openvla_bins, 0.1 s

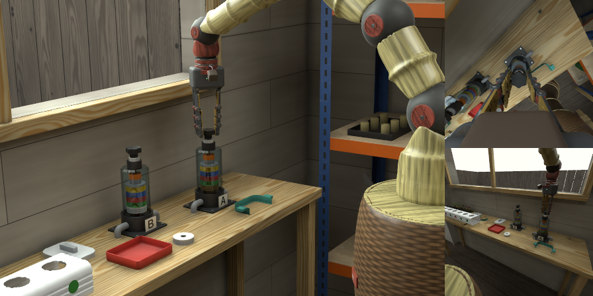R -41 -56 2066, 2 97 25, 96 -9 26, 36. Base. Camera 695, -2 -97 -25

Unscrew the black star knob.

128 128 128 128 85 116 52 128 128 128
